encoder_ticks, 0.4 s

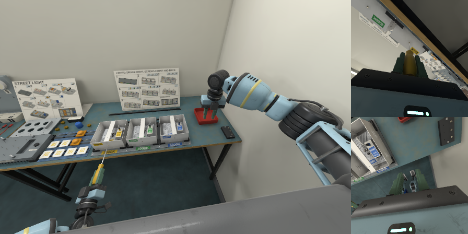R joints 88 36 -74 75 79 -96 47, 557 -257 215, 0 1 -100, -16 -99 -1, 33. L joints 36 58 -91 101 -72 -72 161, 412 330 44, 100 0 0, 0 89 -46, 25. Torso joints 506. Base. Head -8 42. Camera 112 -12 638, 74 -10 -67, -14 -99 0
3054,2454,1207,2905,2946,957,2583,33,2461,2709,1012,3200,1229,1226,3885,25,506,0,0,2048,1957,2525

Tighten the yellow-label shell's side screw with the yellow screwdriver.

3053,2454,1206,2904,2946,958,2582,33,2472,2708,996,3199,1232,1219,3951,0,506,0,0,2048,1956,2524
